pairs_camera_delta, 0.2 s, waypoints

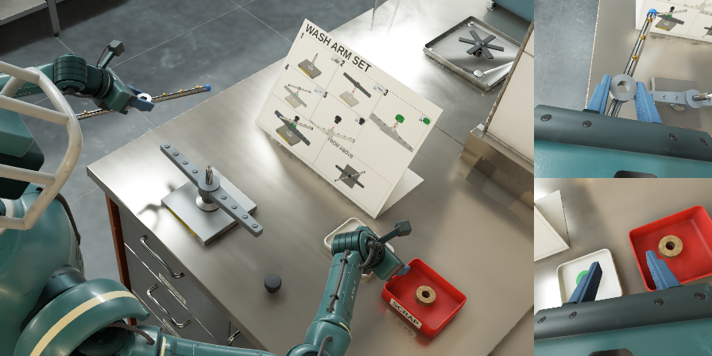R 263 166 1370, 51 18 84, 58 65 -49, 66. L -279 -174 1462, 53 15 84, 60 63 -49, 35. Base. Camera 1202, 7 -66 -75

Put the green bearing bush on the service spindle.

R: position x=-45 y=-18 z=+23 rotation rx=+1.6 ry=-1.5 rz=-4.4 | L: position x=+0 y=+0 z=-1 rotation rx=+0.0 ry=+0.0 rz=+0.0 grip=-13 | base forward=+0 left=+0 turn_left=+0.0
